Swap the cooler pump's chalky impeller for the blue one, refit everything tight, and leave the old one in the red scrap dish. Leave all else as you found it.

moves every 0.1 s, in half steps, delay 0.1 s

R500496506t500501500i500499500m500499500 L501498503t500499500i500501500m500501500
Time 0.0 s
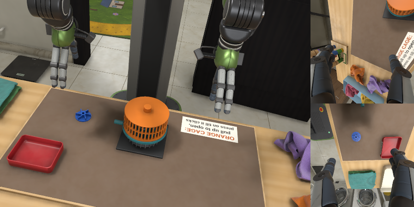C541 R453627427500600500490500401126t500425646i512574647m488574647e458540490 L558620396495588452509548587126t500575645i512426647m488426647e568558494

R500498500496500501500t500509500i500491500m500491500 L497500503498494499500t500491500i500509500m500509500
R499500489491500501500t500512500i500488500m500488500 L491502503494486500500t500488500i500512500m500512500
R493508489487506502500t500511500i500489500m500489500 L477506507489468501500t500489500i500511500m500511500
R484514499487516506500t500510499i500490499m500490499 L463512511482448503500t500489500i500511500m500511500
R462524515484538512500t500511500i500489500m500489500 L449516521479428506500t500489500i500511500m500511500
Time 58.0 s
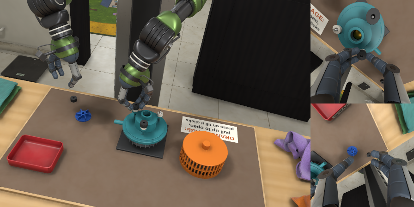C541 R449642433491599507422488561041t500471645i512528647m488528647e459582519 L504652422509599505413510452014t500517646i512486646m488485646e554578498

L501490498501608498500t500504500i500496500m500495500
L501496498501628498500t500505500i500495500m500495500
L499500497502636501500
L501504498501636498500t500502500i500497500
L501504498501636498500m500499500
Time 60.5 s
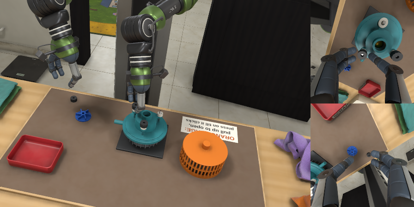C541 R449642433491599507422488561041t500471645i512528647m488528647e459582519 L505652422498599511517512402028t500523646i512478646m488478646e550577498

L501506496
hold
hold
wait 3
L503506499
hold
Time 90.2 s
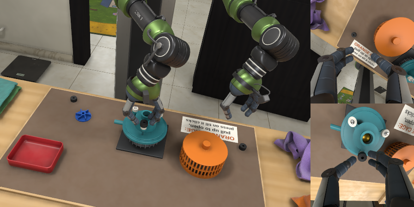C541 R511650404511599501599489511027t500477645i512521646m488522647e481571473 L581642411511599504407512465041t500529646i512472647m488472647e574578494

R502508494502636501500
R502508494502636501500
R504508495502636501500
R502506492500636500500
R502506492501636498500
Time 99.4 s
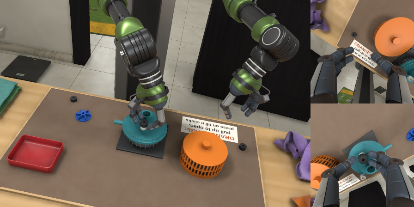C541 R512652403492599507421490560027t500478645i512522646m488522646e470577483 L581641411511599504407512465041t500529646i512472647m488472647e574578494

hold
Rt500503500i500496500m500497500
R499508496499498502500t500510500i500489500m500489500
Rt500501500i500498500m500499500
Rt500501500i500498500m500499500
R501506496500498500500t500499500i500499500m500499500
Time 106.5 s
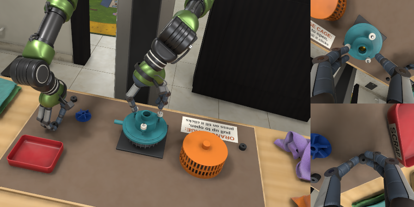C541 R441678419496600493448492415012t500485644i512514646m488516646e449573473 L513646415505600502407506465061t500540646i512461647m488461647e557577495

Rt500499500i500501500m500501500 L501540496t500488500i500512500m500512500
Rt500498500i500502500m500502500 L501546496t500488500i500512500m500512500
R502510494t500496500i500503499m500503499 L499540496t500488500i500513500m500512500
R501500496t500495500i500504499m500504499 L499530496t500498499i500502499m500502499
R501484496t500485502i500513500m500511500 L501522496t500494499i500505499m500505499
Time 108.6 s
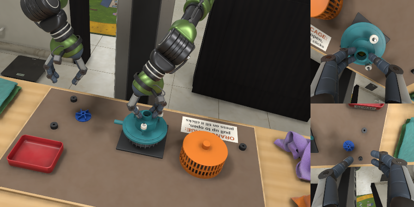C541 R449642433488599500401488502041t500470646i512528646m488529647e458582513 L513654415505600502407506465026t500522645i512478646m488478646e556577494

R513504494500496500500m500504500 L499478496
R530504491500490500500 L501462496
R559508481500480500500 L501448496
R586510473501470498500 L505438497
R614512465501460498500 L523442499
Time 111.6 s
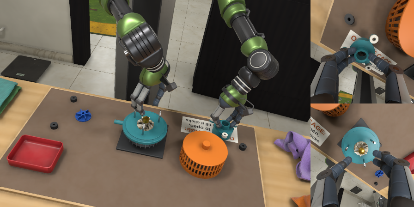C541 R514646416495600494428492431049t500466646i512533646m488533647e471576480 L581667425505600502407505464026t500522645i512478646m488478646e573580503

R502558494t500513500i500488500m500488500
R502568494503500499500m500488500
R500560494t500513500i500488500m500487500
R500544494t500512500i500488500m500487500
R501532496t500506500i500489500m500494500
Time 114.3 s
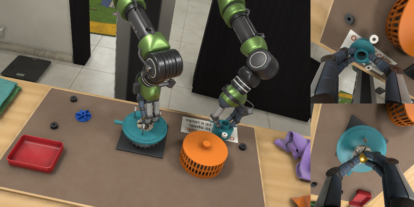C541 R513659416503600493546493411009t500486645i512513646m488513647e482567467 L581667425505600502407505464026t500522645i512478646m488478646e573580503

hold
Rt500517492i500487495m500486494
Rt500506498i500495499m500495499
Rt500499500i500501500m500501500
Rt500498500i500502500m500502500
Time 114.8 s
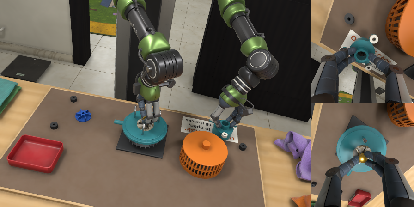C541 R513659416503600494546493412012t500485646i512514646m488513647e483567467 L581667425505600502407505464026t500522645i512478646m488478646e573580503

Rt500498500i500504500m500504500
R502508492t500497500i500505500m500505500
R502498494t500497500
R501488498i500501500
R501486498
R501492496i500500501m500501500
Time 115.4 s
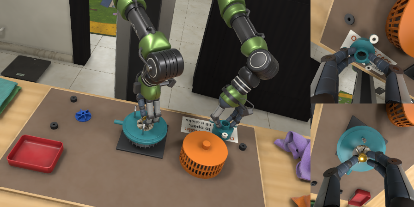C541 R514657415503600494547493412021t500481646i512519646m488518647e482567468 L581667425505600502407505464026t500522645i512478646m488478646e573580503

Ri500501500
hold
hold
Rt500504500i500496500m500495500
R502506494500502500500t500505500
R502506494500522500500t500505500i500496500m500494500
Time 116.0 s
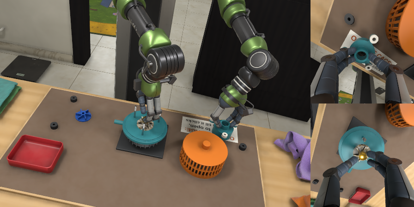C541 R513655416503600494547493412021t500481645i512519646m488518647e481568469 L581667425505600502407505464026t500522645i512478646m488478646e573580503

R501508496500548500500t500501500m500499500
R504508495500584500500t500507497i500494498m500494498
R504508495500612500500t500502500i500497500m500498500
R504506493501630498500t500507498i500496499m500494498
R504506495501638498500t500512495i500491497m500490496
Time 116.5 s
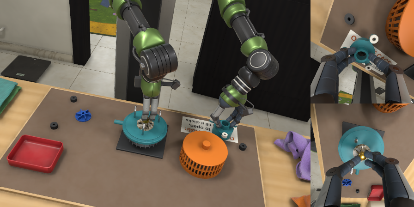C541 R514655416500600492504492400006t500488644i512512646m488511646e479569470 L581667425505600502407505464026t500522645i512478646m488478646e573580503

R504504495501638498500t500498501i500500501m500501501
R503506497503630499500m500504502
R501510496503590499500i500505502
R501516496501546498500
R500518494
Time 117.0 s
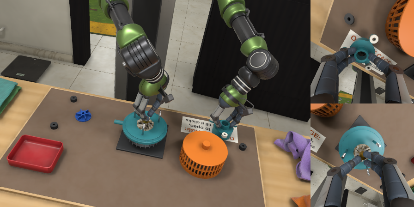C541 R514655416494600496419493442006t500488645i512511646m488511646e472575479 L581667425505600502407505464026t500522645i512478646m488478646e573580503

R500518494500500500500
R499518496500486500500
R499520496500466500500i500501501
R499520496500430500500m500502501
R499520496500394500500
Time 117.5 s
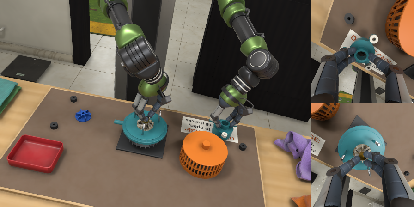C541 R514656416494600496420493441007t500487645i512511646m488511646e472575479 L581667425505600502407505464026t500522645i512478646m488478646e573580503

R499520497502370501500i500503502m500503502
R499520497502362501500m500504502
R499520496502360501500i500504503m500505503
R499520496504360501500i500505503
R499520496503358503500i500506503m500507503
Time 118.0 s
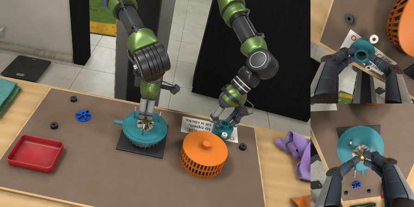C541 R514656415500600491498491400006t500486645i512509645m488509645e478570470 L581667425505600502407505464026t500522645i512478646m488478646e573580503

R499520497503360503500i500507504m500508504
R497518495503360503500i500508504
R497518497501360503500m500501501 Lt500493498i500508497m500507498
R497518497501360504500i500509505m500497499
R497516495501360504500t500502500i500510505m500497498
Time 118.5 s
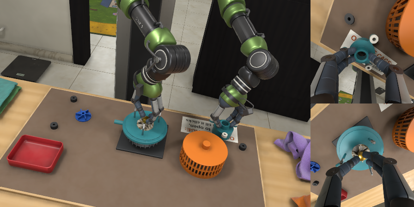C541 R514656415508600496587491451010t500486646i512509645m488516649e483569472 L581667425505600502407505464026t500522645i512478646m488478646e573580503

R497516495501360504500i500511505
R498514493499358504500i500503501m500499499
R500512494499358502500i500496498
R502512494499360502500
R503512497499360502500t500499501i500496498
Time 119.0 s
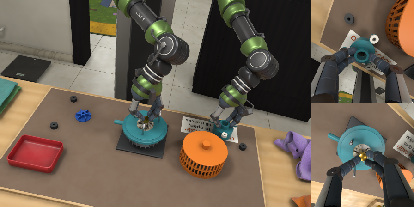C541 R513657414507600504585492553009t500488645i512517649m488513647e477576484 L581667425505600502407505464026t500522645i512479646m488479646e573580503

R503512497497362501500
R503512497498366499500t500498501i500497499
R503512499498374499500i500497499
R501506496498406499500
R501498496t500498501
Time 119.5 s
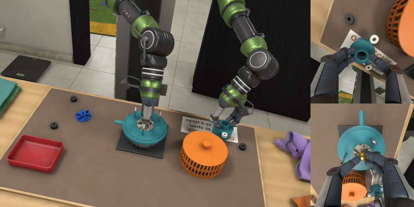C541 R514657414500600508498492600008t500488645i512514647m488513647e469580494 L581667425505600502407505464026t500522645i512479646m488479646e573580503

R499494497500504500500t500498501i500498499
R497496497500550500500
R497500497502590501500
R497502497501616503500t500500499i500501500
R497504497499630502500
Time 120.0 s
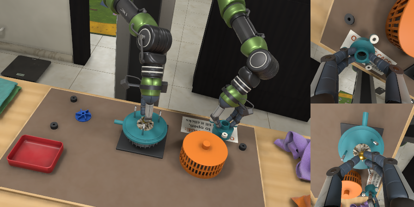C541 R514655415501600507504493600009t500486646i512511646m488513647e469580494 L581667425505600502407505464026t500522645i512479646m488479646e573580503

R497504495500634500500
R497506497500636500500
R499506497503636499500
R499506497503636499500
R501506498503636499500
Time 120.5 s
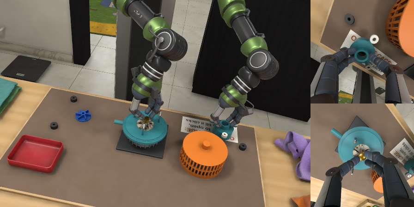C541 R513655415508600504587492548009t500486645i512512646m488513647e477576485 L581667425505600502407505464026t500522645i512479646m488479646e573580503

R501506498501634498500
R502506501501634498500
R501506498501634498500
R503506499501636498500
R503506497501636498500
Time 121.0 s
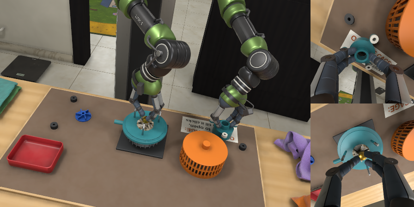C541 R513655416509599494585489448009t500486645i512512646m488513647e481571475 L581667425505600502407505464026t500522645i512479646m488479646e573580503

R503506497503636499500
R504506495504634499500
R504506495504634499500
R504506495504634499500
R504506495505636497500
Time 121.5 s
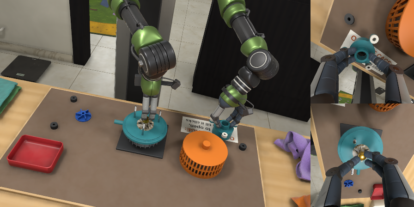C541 R514655416500599489496489401009t500486645i512512646m488513647e477571472 L581667425505600502407505464026t500522645i512479646m488479646e573580503

R504506495503636497500
R502506494503636497500
R502506494501636496500
R500506494501636496500
R500506494501634498500
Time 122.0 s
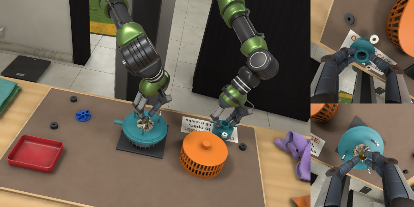C541 R514655415493600496411492454009t500486645i512512646m488513647e471576481 L581667425505600502407505464026t500522645i512479646m488479646e573580503

R500506494501634498500
R500506494499630497500
R500508494498624499500 Lt500492498i500507498m500507498
R501510492498602499500
R504508493499562497500
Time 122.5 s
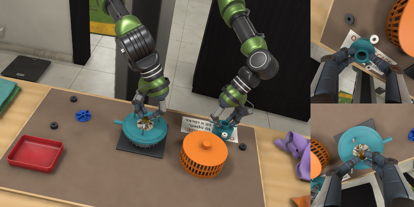C541 R514655415493600504415492552009t500486645i512512646m488513647e467580493 L581667425505600502407505464026t500522645i512479646m488479646e573580503

hold
R501506498
hold
hold
R499512497
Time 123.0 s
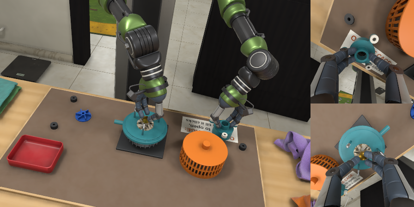C541 R514655415496600505432494573009t500486645i512512646m488513647e467580495 L581667425505600502407505464026t500522645i512479646m488479646e573580503

R499516497499498502500
R501516496499486502500
R501512496499468502500
R500512500502436501500t500502499i500498499m500497499
R500510500502406501500t500504499i500496499m500496499
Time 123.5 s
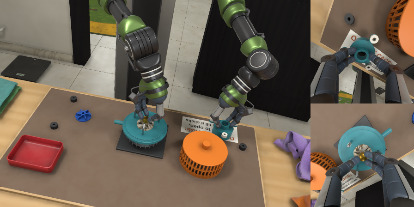C541 R514657415494600504424493565010t500486645i512513646m488512646e467580494 L581667425505600502407505464026t500522645i512479646m488479646e573580503

R500510500500382500500
R500510500500368500500m500498500
R500510500501362498500m500498499
R500510500503358499500
R498510499503358499500
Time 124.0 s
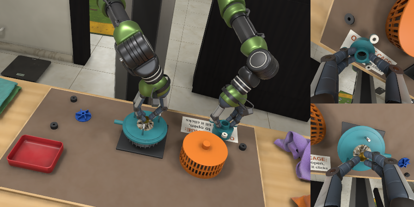C541 R514657415492600497403492477008t500487645i512512646m488511646e469578486 L581667425505600502407505464026t500522645i512479646m488479646e573580503

R498510499502358501500
R497512497502358501500
R497512497502358501500
R497512495504358501500
R497512495501360503500
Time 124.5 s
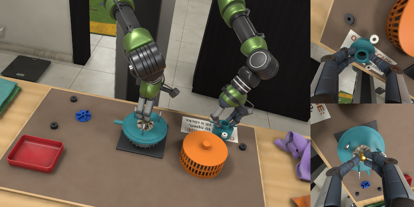C541 R514657416499600491476491403007t500487645i512512646m488511645e476572473 L581667425505600502407505464026t500522645i512479646m488479646e573580503

R498512493501360503500
R498512493501358503500
R498512493501358503500
R498512493501358503500
R498510493501358503500
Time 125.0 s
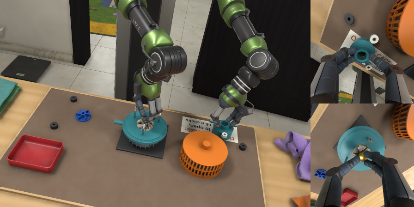C541 R513657415507600495575492434007t500486645i512512646m488510645e482569470 L581667425505600502407505464026t500522645i512479646m488479646e573580503

R500510494499358502500
R500510494499358502500
R500510494499358502500
R502510494497358501500
R502510494497358501500
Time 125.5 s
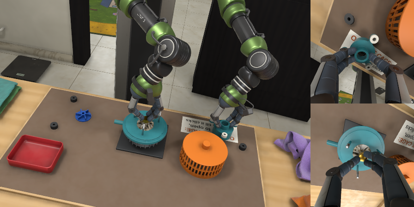C541 R513657415507600504593492536007t500486645i512511646m488510645e480574480 L581667425505600502407505464026t500522645i512479646m488479646e573580503

R502510494497358501500 Li500506499
R503510497497360501500
R503510497498364499500
R503510497498370499500
R503506497498392499500
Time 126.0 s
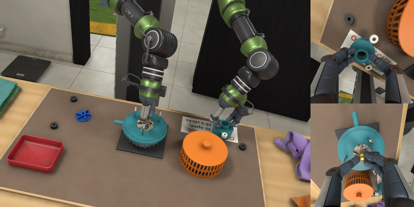C541 R514657414500600508513492599007t500486645i512511646m488510645e471579492 L581667425505600502407505464026t500522645i512478646m488479646e573580503

R501498496498434499500
R499492496498488499500
R497492497501540498500t500504498i500497499m500497499
R497496497500580500500t500504499i500496499
R497502497500610500500t500497501i500502501m500503501
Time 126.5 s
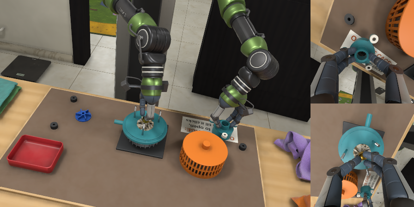C541 R514655415499600508491492599002t500490644i512509646m488509645e468580495 L581667425505600502407505464026t500522645i512478646m488479646e573580503

R497504497500626500500t500496502
R497504495500634500500
R499506497500636500500
R499506497502636501500i500501500
R499506497503636499500
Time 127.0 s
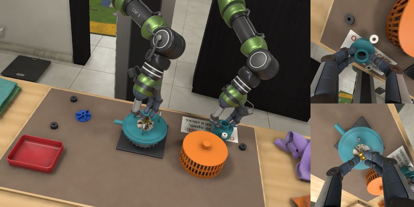C541 R513655415507600505578492562008t500487645i512512647m488512646e475578488 L581667425505600502407505464026t500522645i512478646m488479646e573580503

R499504497501636498500
R501506498501634498500
R503506499501634496500
R503506499501634496500
R503506499501636498500
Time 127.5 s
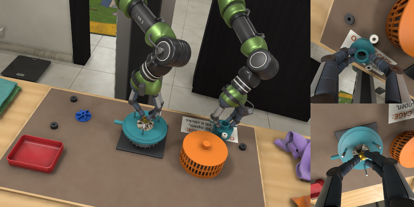C541 R513655416510599495592489463008t500487645i512512647m488512646e480572477 L581667425505600502407505464026t500522645i512478646m488479646e573580503

R503506499503636499500
R503506497502636501500
R504504495502634501500
R504506495504634499500
R504506495505634497500
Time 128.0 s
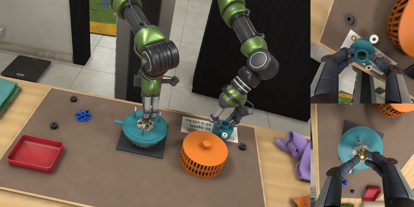C541 R514655416501599489513489402008t500487645i512512647m488512646e479571473 L581667425505600502407505464026t500522645i512478646m488479646e573580503

R504506495505636497500
R502506494503636497500
R502506494503636497500
R502506494503636497500
R502506494501636496500
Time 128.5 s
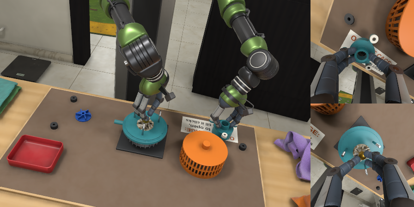C541 R514655416493600495420491440008t500487645i512512647m488512646e472575479 L581667425505600502407505464026t500522645i512478646m488479646e573580503

R502506494501634498500
R500504494501634498500
R501506492499632497500
R500508494499626497500
R500510494498612499500
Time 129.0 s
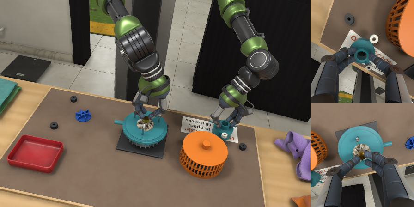C541 R514655415493600503408492539008t500487645i512512647m488512646e467579491 L581667425505600502407505464026t500522645i512478646m488479646e573580503

R502508494498574499500
hold
hold
hold
R501506496500500500500
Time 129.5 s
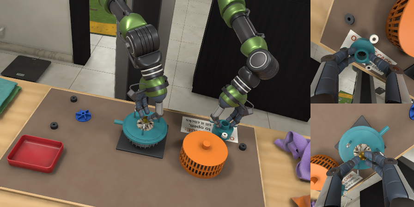C541 R514655415495600505432493573008t500487645i512512647m488512646e467580495 L581667425505600502407505464026t500522645i512478646m488479646e573580503

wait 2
R499512497
R499518497501496498500
R499518497501486498500
R501514496500466500500
R500512500501434503500
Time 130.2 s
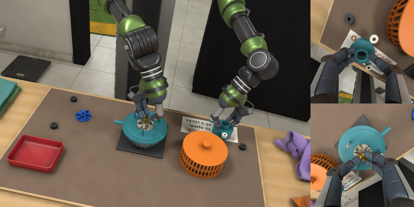C541 R514656415495600504428494570008t500487645i512513647m488512646e467580495 L581667425505600502407505464026t500522645i512478646m488479646e573580503

R500512500502404501500
R500510500502380501500
R500510500501366498500
R499510502501360498500m500500501
R499510502503358499500i500499500
